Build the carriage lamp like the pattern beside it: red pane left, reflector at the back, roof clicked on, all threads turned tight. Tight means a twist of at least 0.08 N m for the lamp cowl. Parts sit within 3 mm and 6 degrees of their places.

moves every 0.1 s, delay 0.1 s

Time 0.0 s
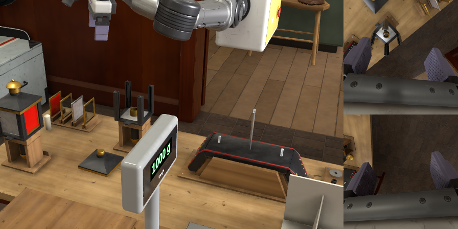C529 R451612705487599492497508600094e504597769 L442616588487599506468490594094e503583525

hold
B500500503
B501500509
B503500519
B505500528
B506500538
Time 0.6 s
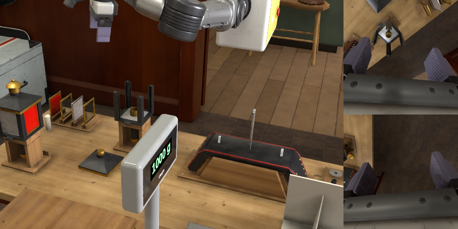C529 R448613699487599491492508599094e498597766 L444616582486599506464490593094e508583522

B507500546
B509499554
B510498561
B511498568
B512498573
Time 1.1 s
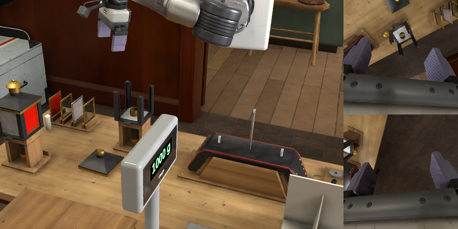C529 R438612675489599489472508596094e473597750 L459616559485599503445489583094e533583514

B513497577
B514496580
B514495582
B513494583
B513493584
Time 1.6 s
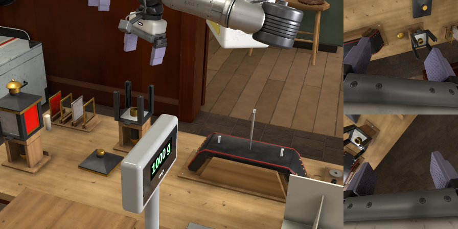C529 R433612639493599486445508583094e445597721 L486616534485599499423489563094e571583513

B512493582
B511492579
B510492576
B509492572
B508492566
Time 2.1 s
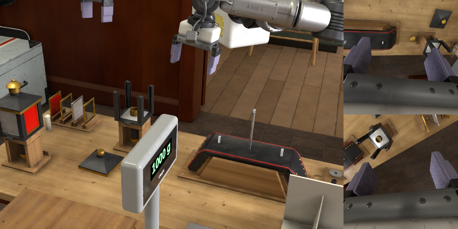C529 R439612607497599485424508564094e426597689 L520616521486599494408489539094e607583526

B506493559
B505494552
B504495544
B503495535
B502496526
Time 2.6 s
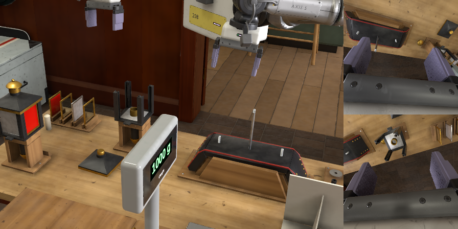C529 R448612588500599484413508549094e421597667 L543616519487599492403489521094e628583539

B502498517
hold
hold
hold
hold
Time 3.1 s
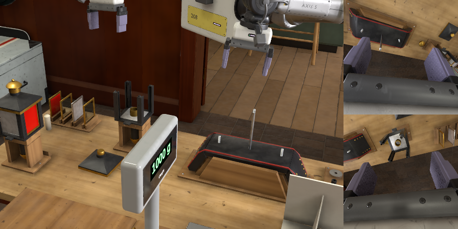C529 R450613586501599484412508547094e420597663 L547616520488599492402490519094e631583542

hold
hold
hold
R494508503500500500460e496498508
R487517506501499500460e492497516
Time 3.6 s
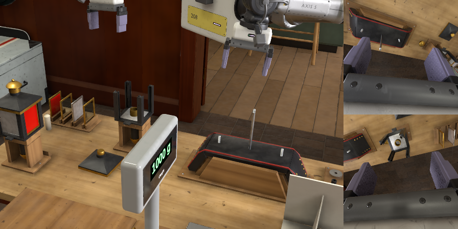C529 R449614586501599484412508546094e419596664 L547616519488599492402490519094e631583542

R477527511502499500460
R471535514502498500460
R468542516502498500460
R467543517502498501468
R467542516503498501500
